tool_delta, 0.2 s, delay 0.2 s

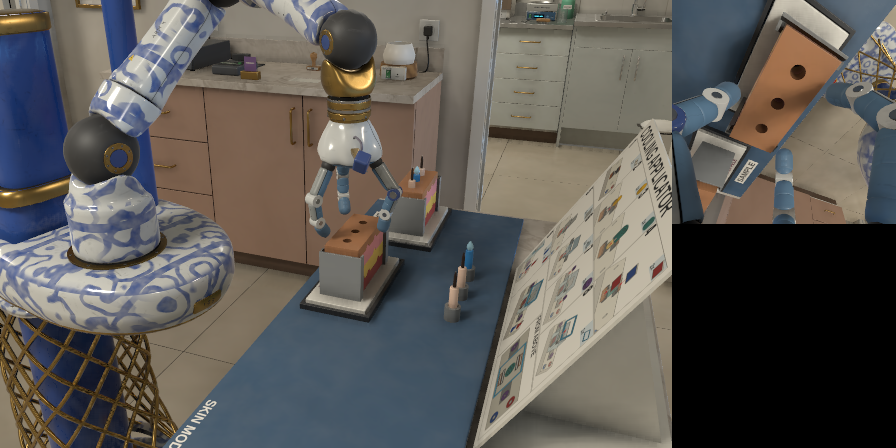R 20 354 812, 2 100 0, -93 2 36, 80, tips 0 -49 146, 41 24 146, -41 24 146. Base. Camera 473, 0 41 91, 100 0 0

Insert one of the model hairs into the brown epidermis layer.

R489413485500500500466t500519500i484490500m516490500 B500500500
